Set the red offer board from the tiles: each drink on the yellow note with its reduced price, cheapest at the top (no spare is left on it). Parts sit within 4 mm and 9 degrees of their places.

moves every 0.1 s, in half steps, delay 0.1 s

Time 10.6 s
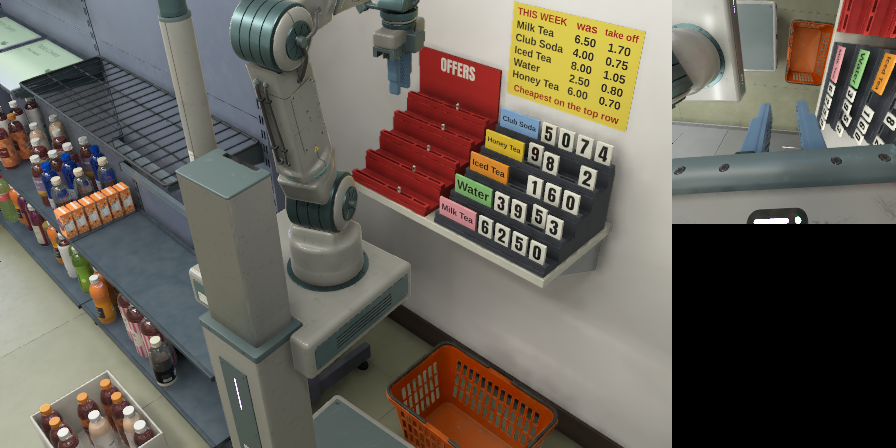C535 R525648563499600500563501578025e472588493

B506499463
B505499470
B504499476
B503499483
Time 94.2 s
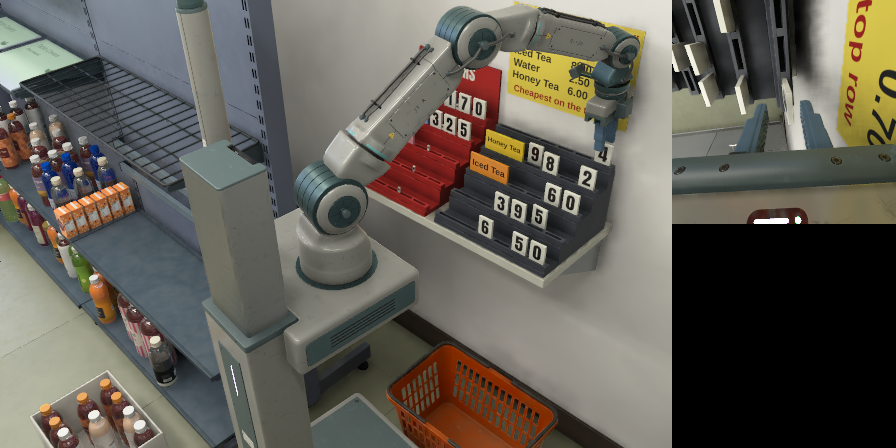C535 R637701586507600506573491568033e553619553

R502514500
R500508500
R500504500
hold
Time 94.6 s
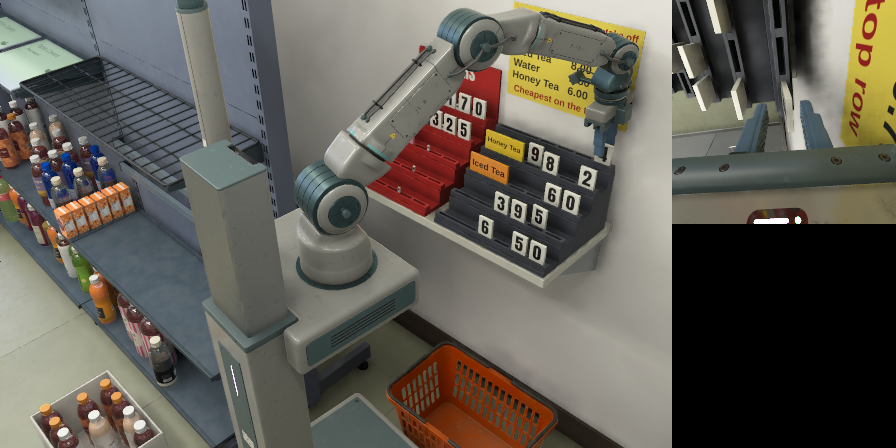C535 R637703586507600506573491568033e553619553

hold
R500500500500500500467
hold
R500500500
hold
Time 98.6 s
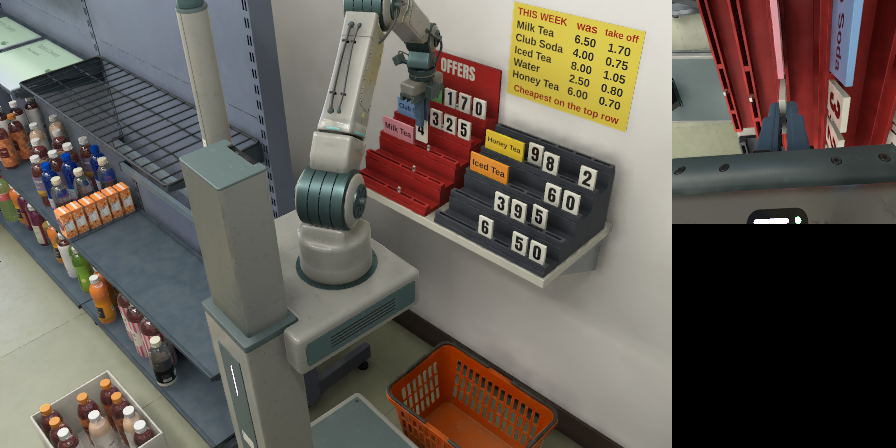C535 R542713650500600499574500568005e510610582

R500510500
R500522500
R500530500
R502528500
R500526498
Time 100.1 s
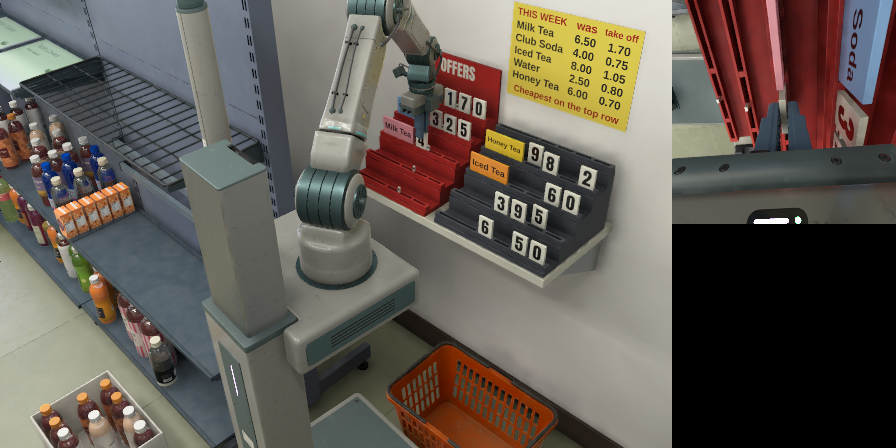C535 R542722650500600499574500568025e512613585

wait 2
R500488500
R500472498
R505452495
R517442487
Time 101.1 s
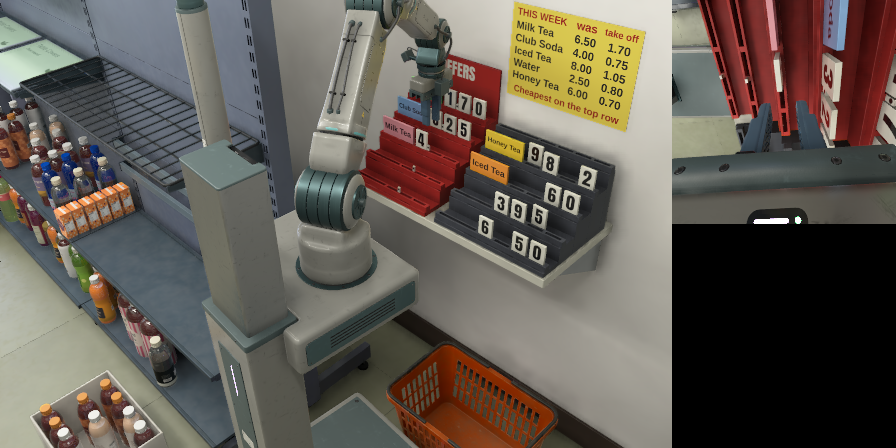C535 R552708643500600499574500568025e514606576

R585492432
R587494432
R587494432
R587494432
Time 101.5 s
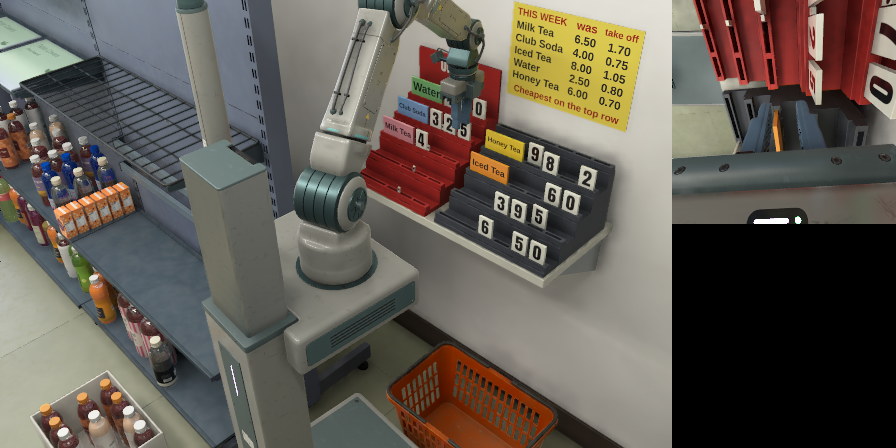C535 R569706629500600499574501568025e521604569

R585494433
R585494432
R585494432e533506480
R587494432
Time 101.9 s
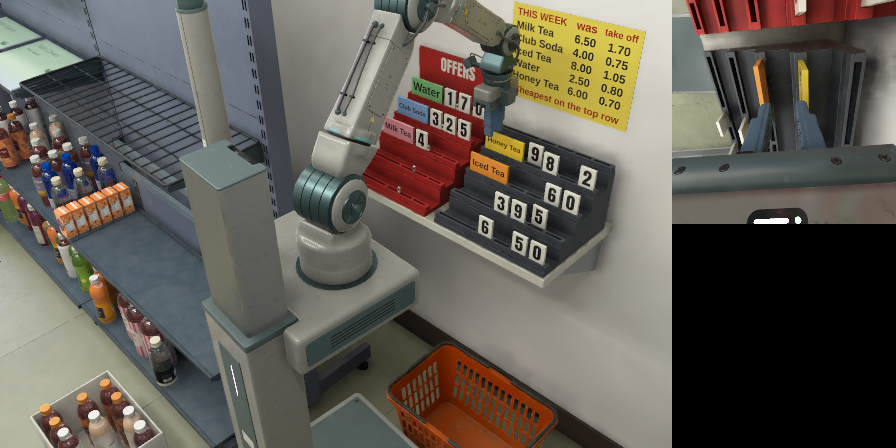C535 R586704615500600499574501568025e529605564

R585496433
R585496433
R575500440
R561506451
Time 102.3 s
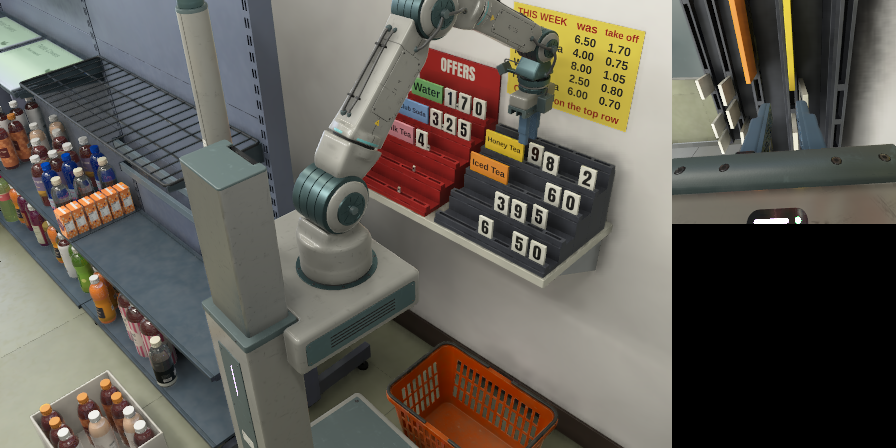C535 R603704601500600499574501568025e537608559

R541512468
R526516481
R512512492
hold
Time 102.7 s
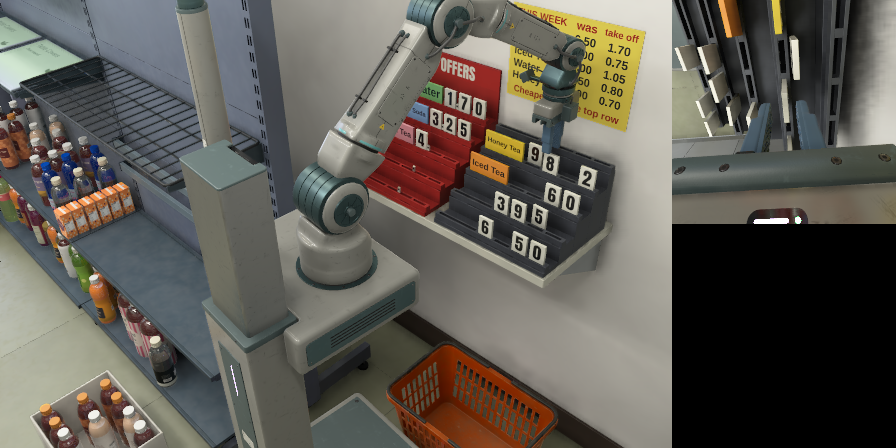C535 R611706595500600499574501568025e541610558

R500500498
hold
hold
R500512500
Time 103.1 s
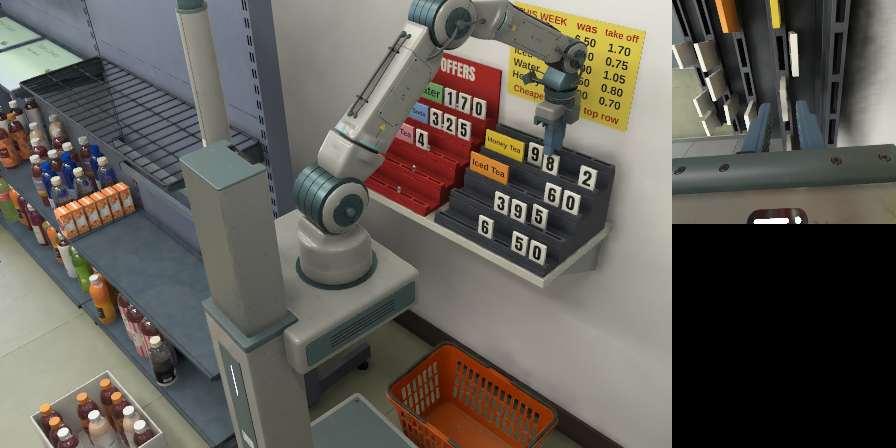C535 R611706595500600499574501568025e541610558

R498524500
R500530500
R500526500
R500516500
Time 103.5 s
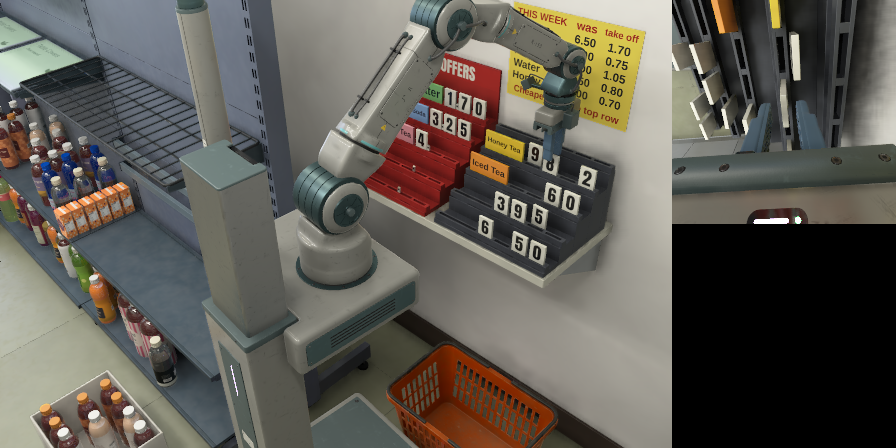C535 R611711595500600499574501567025e543612559

R500508500
hold
R500502500
R500500500500500500475
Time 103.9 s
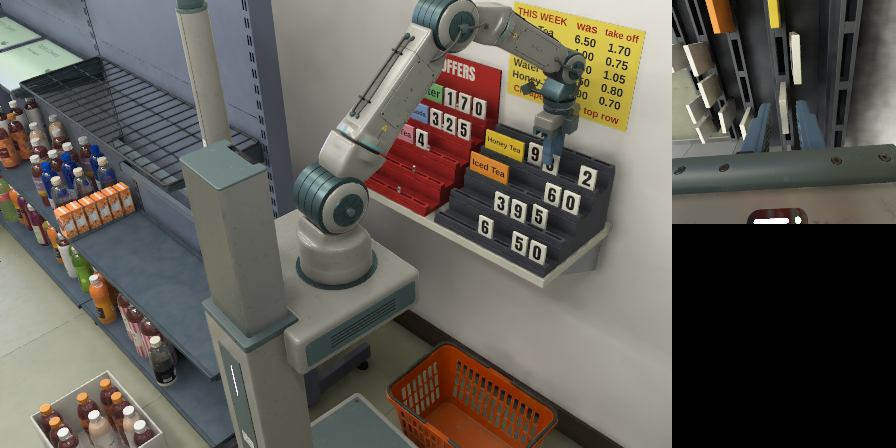C535 R611712595500600499574501567025e543612559

hold
hold
hold
hold
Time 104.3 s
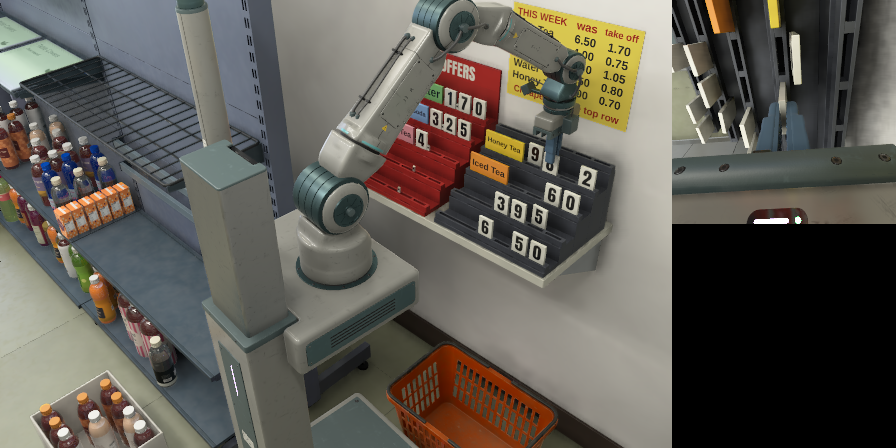C535 R611713595500600499574501567005e543612559

hold
R500488500
R500472500
R500448500
R496432501
R484420511
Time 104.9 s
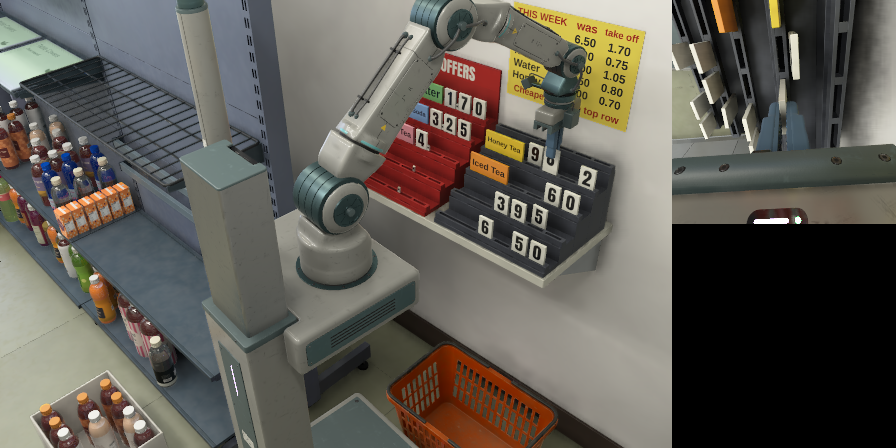C535 R611705595500600499574500567005e540609557

R466420526
R442448545
R421486559
R411514566e452484525
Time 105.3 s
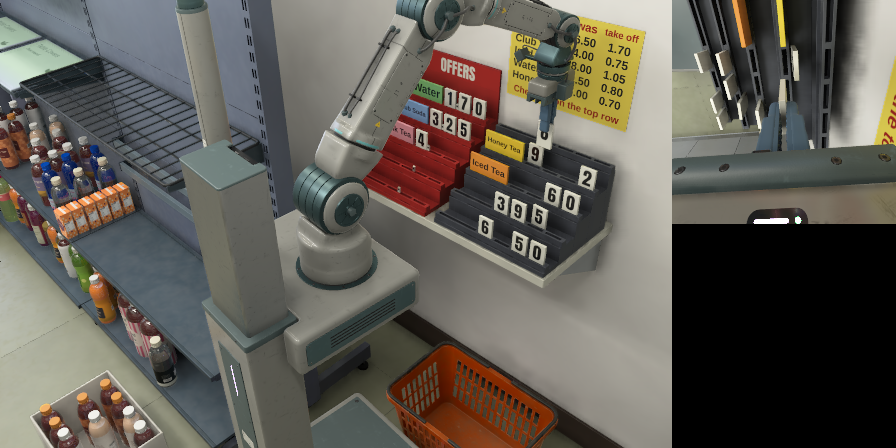C535 R603693601500600499574500567005e532604557

R409522567
R411524566
R411526566
R411526566
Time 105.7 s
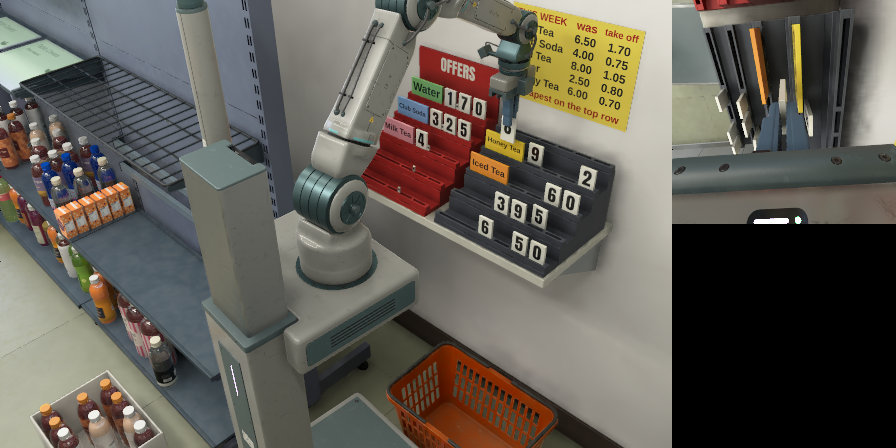C535 R585697615500600499574501567005e524602563

R409526567
R411524566
R414526564
R416528565
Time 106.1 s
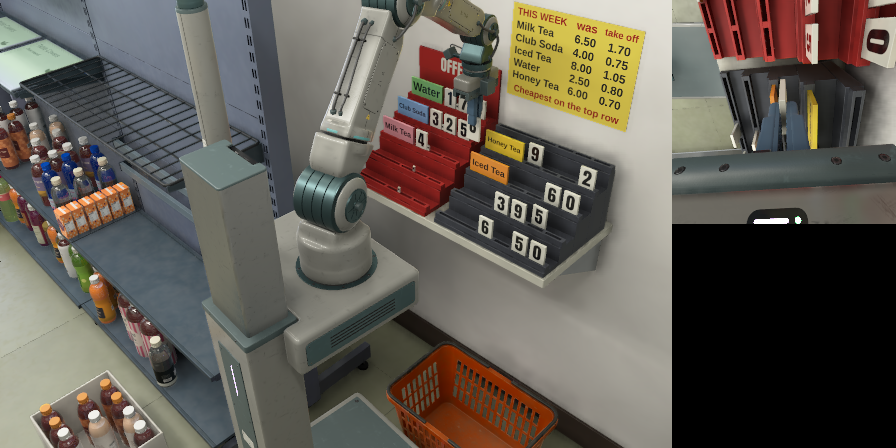C535 R567702628500600499574501567005e518603569

R418532561
R435536548
R455538532
R478534516
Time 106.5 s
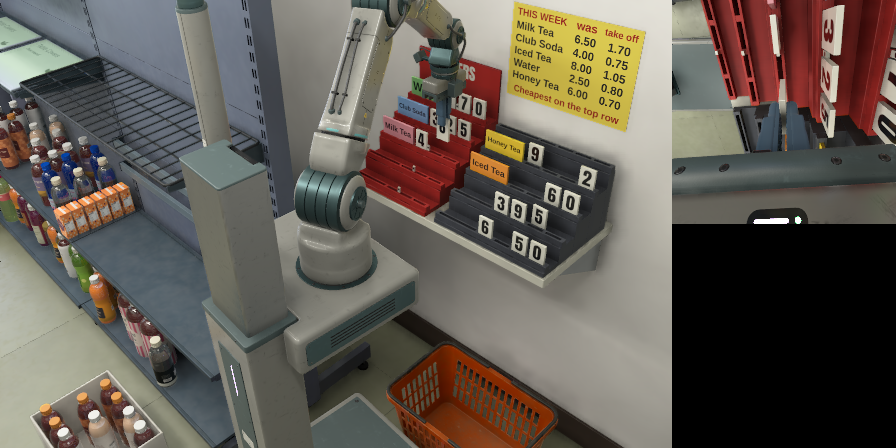C535 R552709640500600499574501567005e514606575

R493524507
R500514500
hold
R500500500
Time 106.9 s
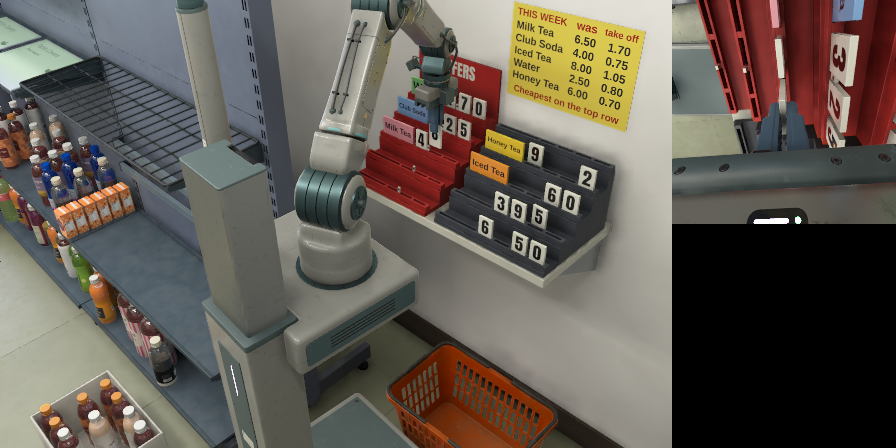C535 R550714641500600499574501567005e515607577

hold
hold
R500510500
R500522498e498508512
R500528498
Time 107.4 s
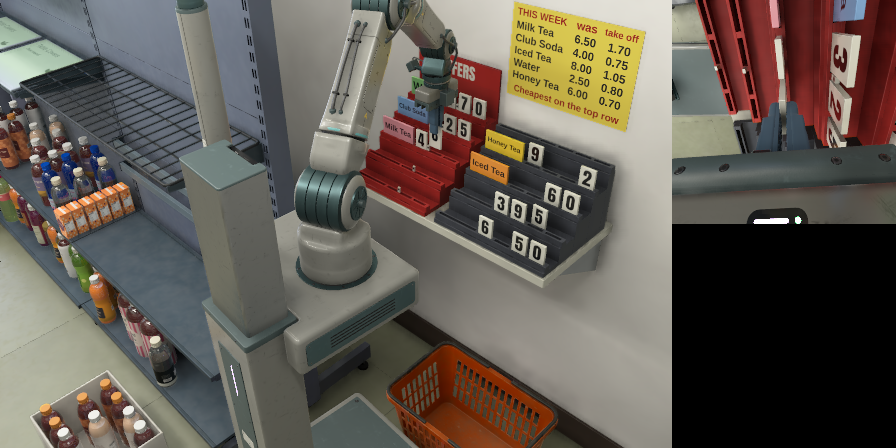C535 R550716641500600499574501568005e514608578

R500526500
R500526500
R500526500
R500518500
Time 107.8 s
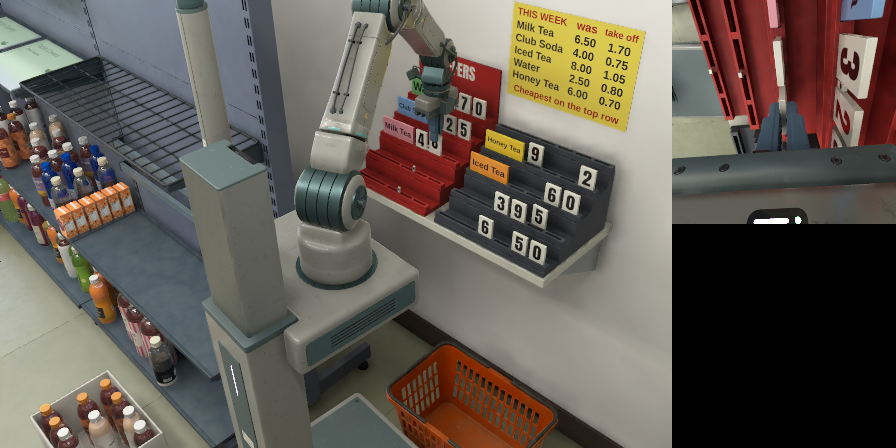C535 R550721641500600499574501568005e515610580

hold
hold
hold
R500500498500500500520
hold
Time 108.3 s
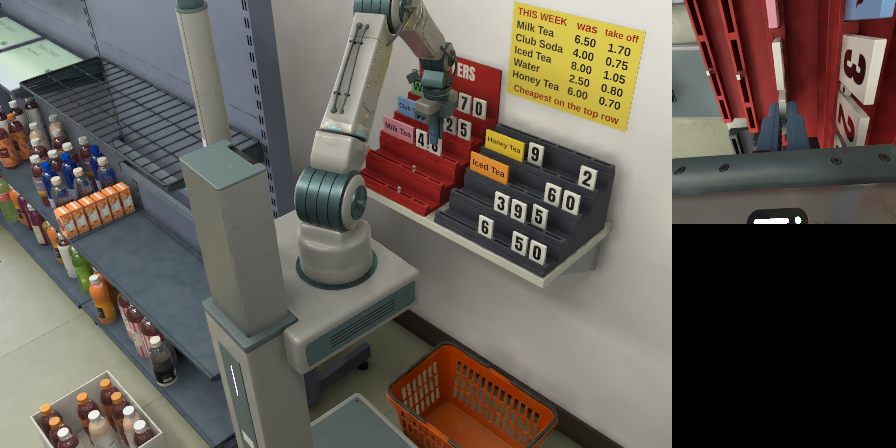C535 R550722641500600499574501568006e515610581

hold
hold
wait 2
R500486500
R503474496
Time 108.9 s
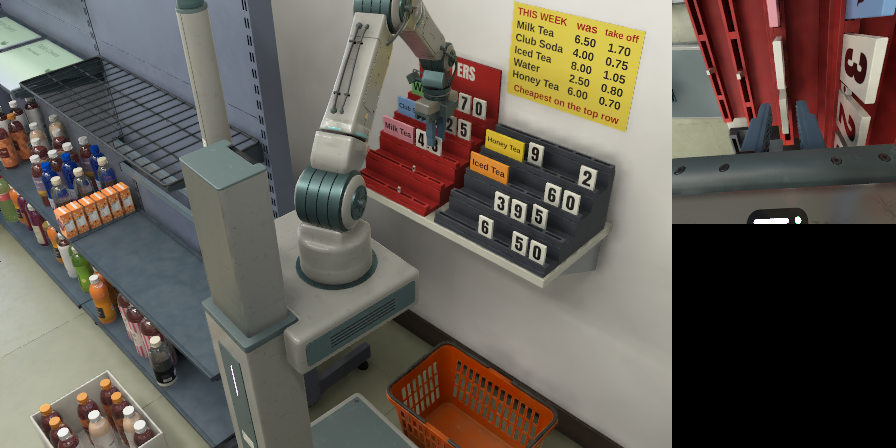C535 R550721641500600499574501567025e515610580

R518464481
R534464462
R557472440
R570484424
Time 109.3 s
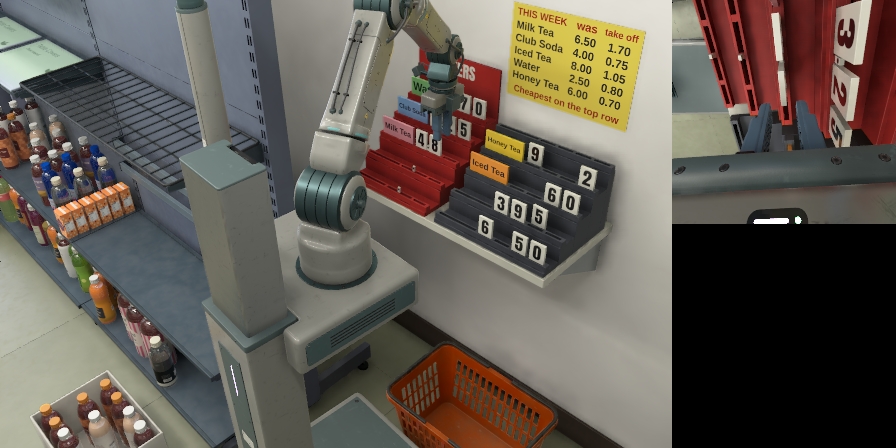C535 R557715634500600499574500568025e517606574

R578494416
R578498416
R576500415
R577500413
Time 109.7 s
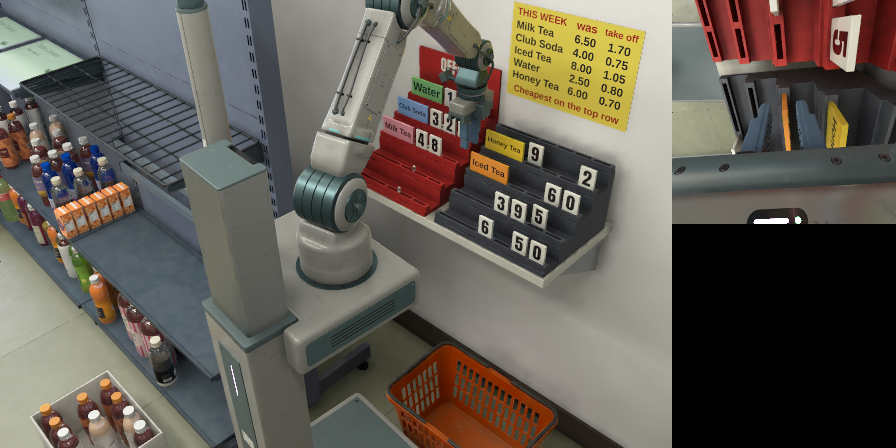C535 R572714617500600499574501567025e524603566

R579500414e529496469
R578500416
R578500418
R578500416
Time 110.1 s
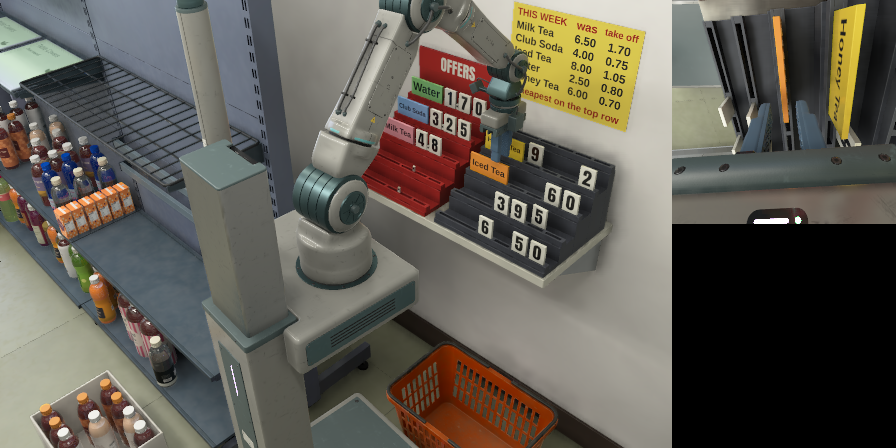C535 R588714600500600499574501568025e530603559

R579500414
R576500415
R576500415
R576500417
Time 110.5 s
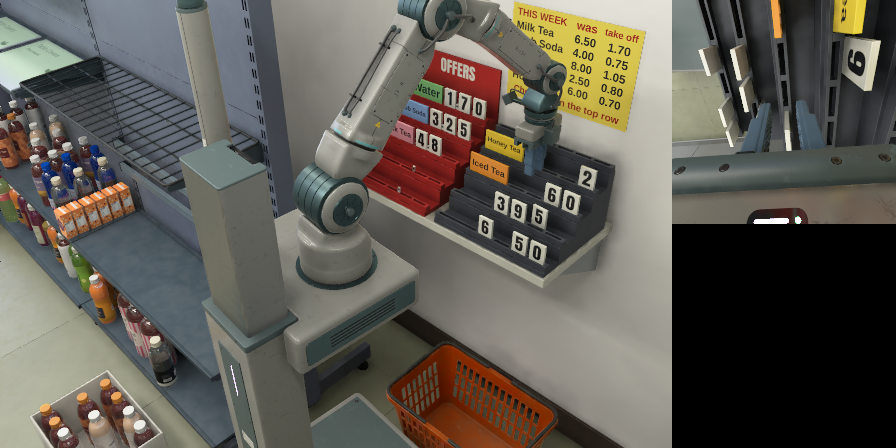C535 R603714583500600499574501568025e538605552

R568502426
R557504440
R539508457
R526510471
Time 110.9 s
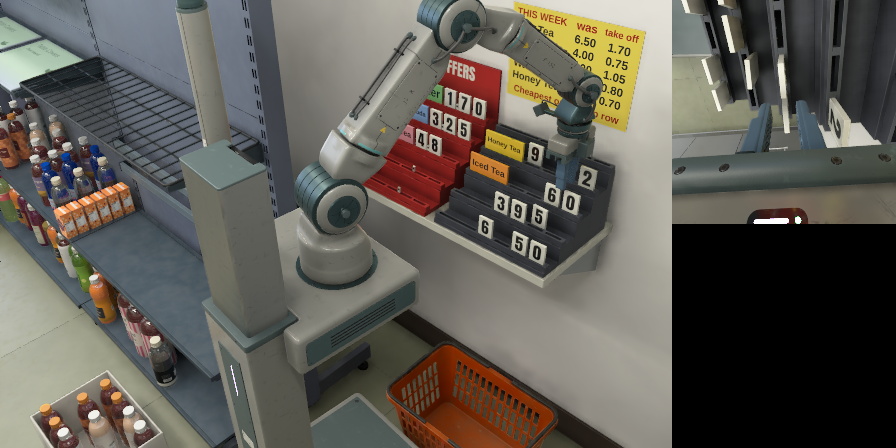C535 R615715570499600499574501567025e545608547

R513508486
R505504495
hold
hold
R500512500
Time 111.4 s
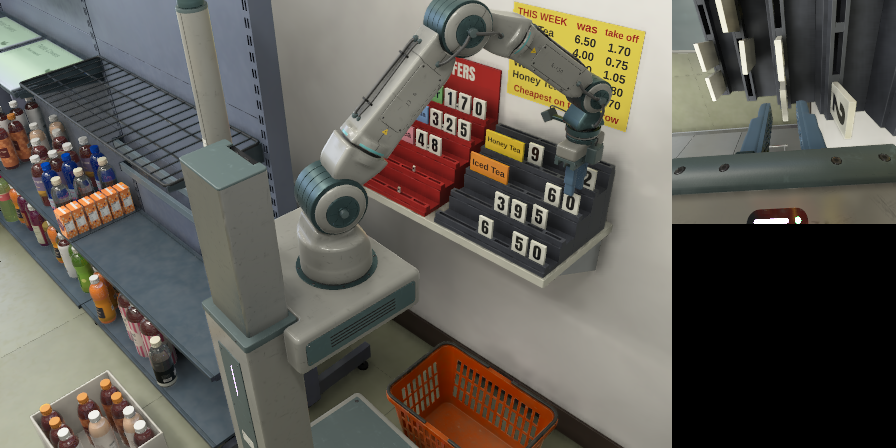C535 R616716568500600499574501568025e546609546

R500524502e506510511
R500530502
R500524502
R498518500
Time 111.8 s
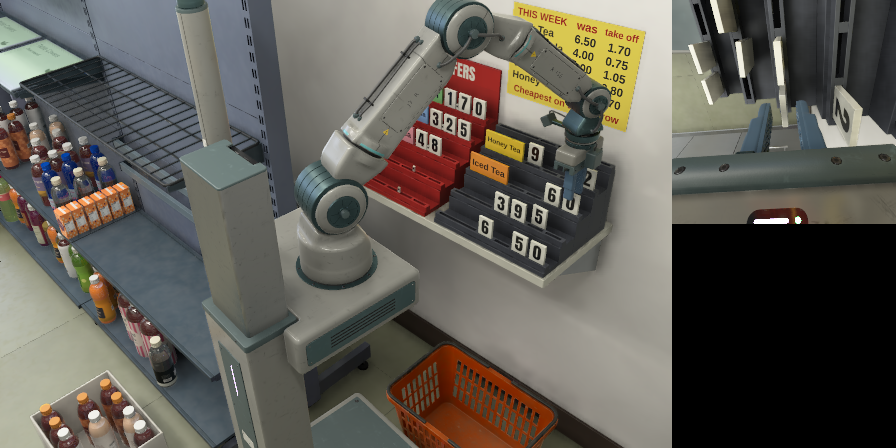C535 R616720568500600499574501568025e548611548

R498510498
R500504500
hold
R500500500500500500475
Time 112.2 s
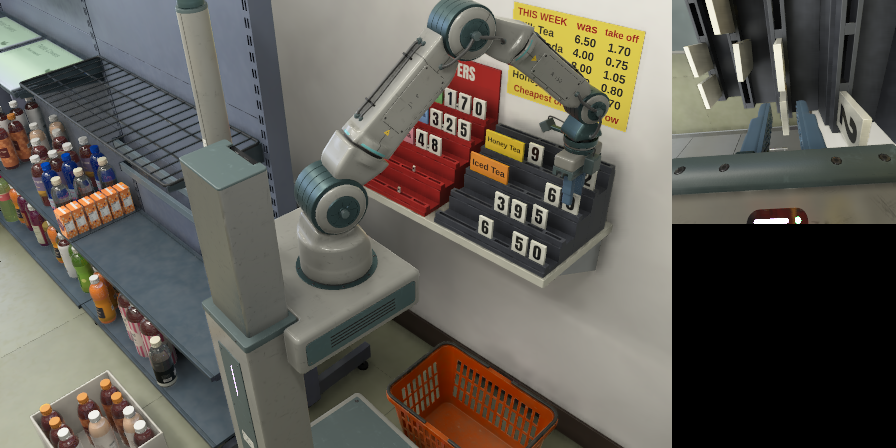C535 R616722568500600499574501567025e549612548

hold
hold
hold
hold
hold
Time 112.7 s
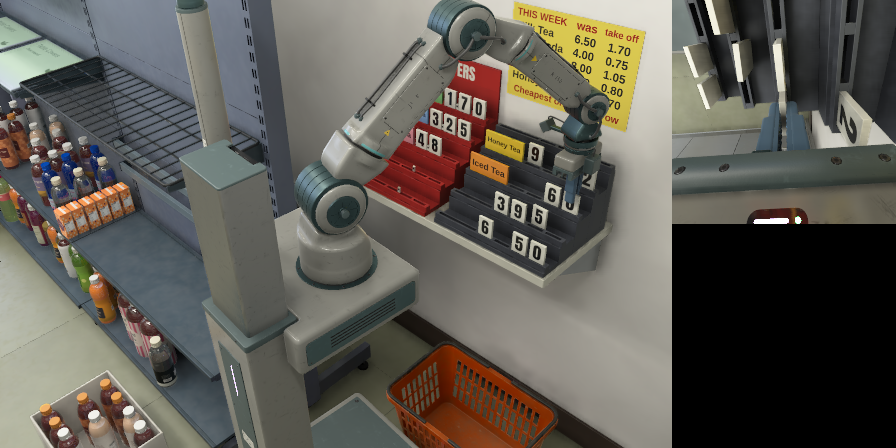C535 R616722568500600499574501567005e548612548

R500486500
R500470500
R500446500
R500428500
R495406505
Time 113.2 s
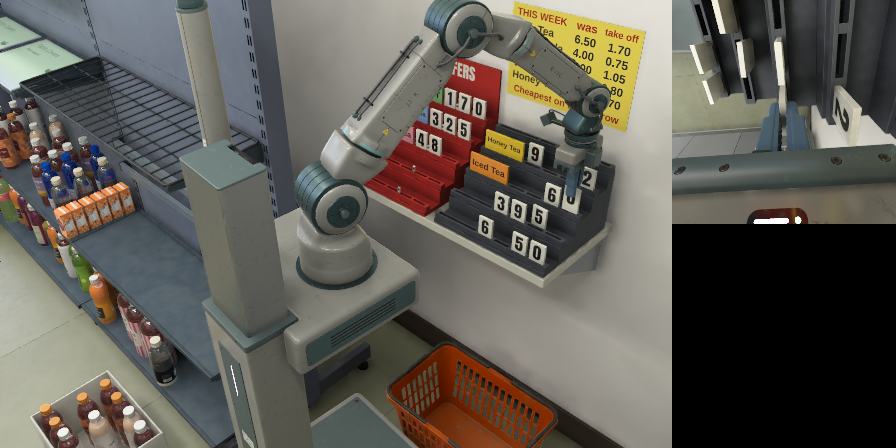C535 R616715568500600499574501567005e545608546

R485398513
R461418541
R439454567
R424486585
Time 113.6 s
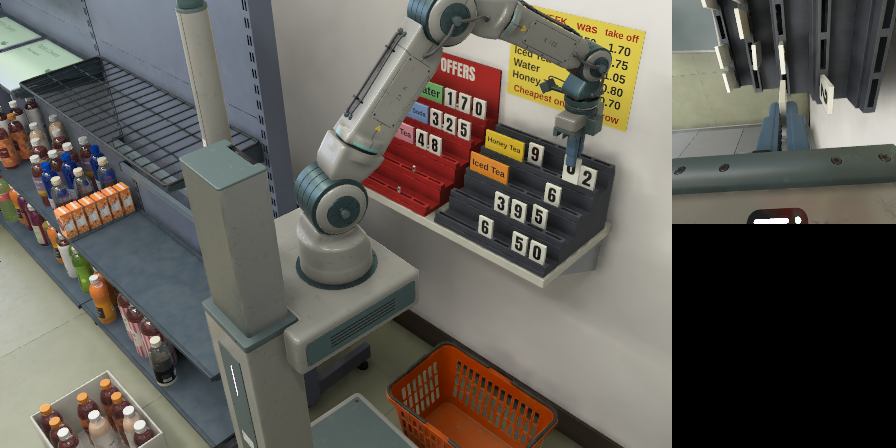C535 R611697573500600499574500567005e536601546

R419502588
R419510588
R421510588
R419512588e464496536
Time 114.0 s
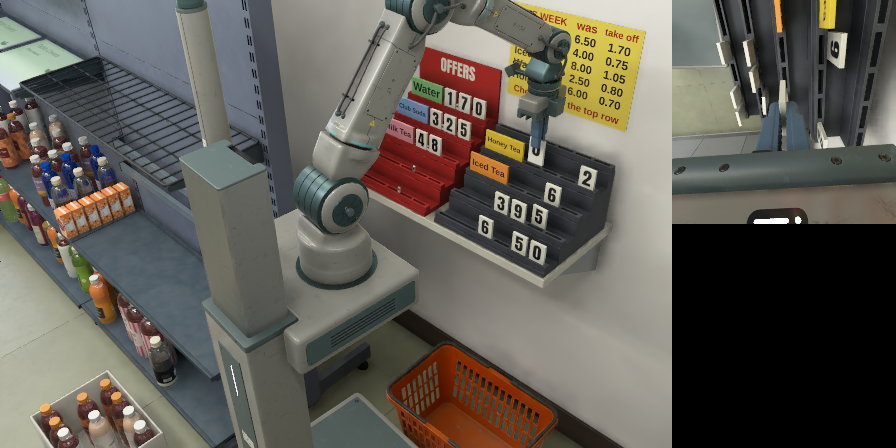C535 R596698591500600499574501567005e528599551

R419512586
R419510588
R421510588
R419512586
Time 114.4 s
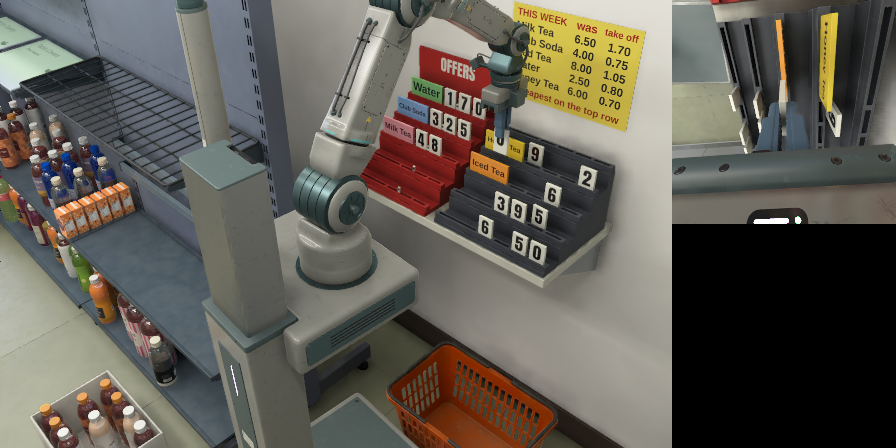C535 R579700609500600499574501567005e522599559

R421514586
R424522583
R432534576
R448546557
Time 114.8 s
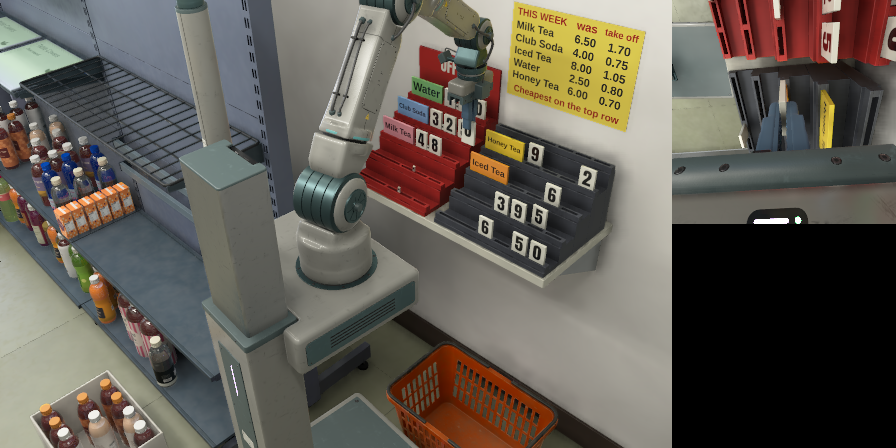C535 R564703626500600499574501567005e518602567

R469550534
R487542514
R497530504
R500516500
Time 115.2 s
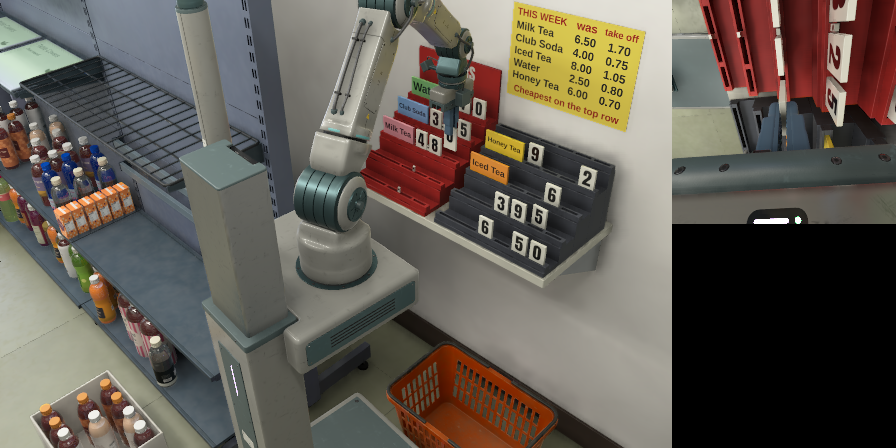C535 R558713632500600499574501567005e519605572

hold
hold
hold
hold
R500510500
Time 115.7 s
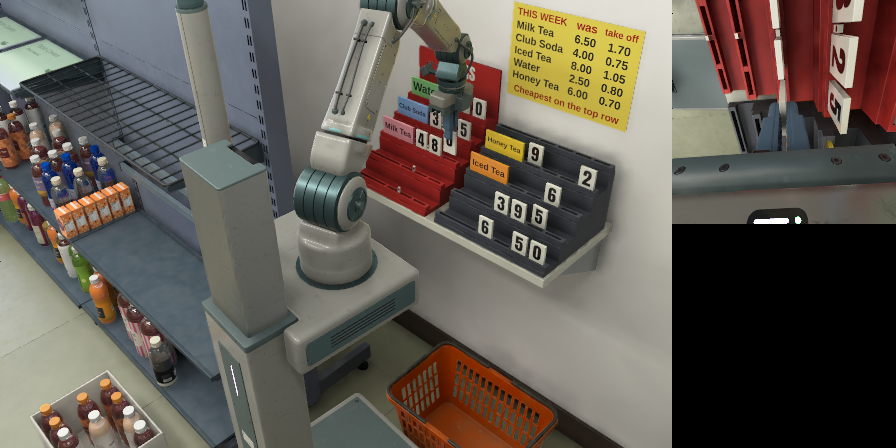C535 R558714632500600499574501567005e519605572

R498522498
R498528498
R500526500
R500526500
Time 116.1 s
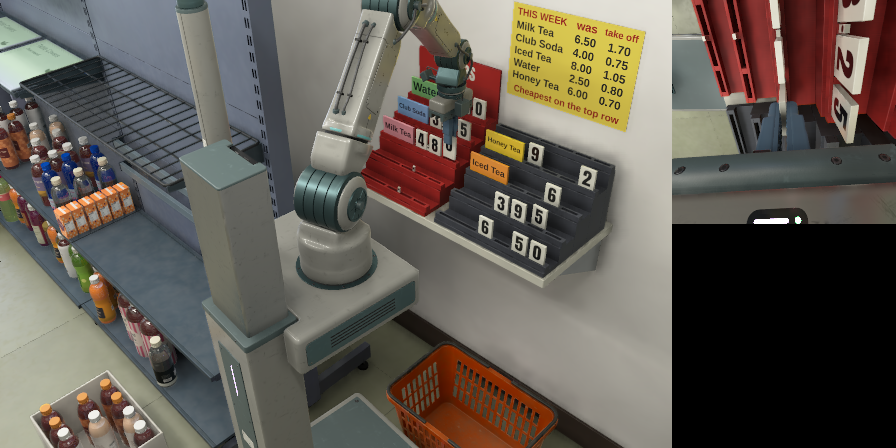C535 R558719632500600499574501567005e520607574

R500526500
R500518500
hold
hold
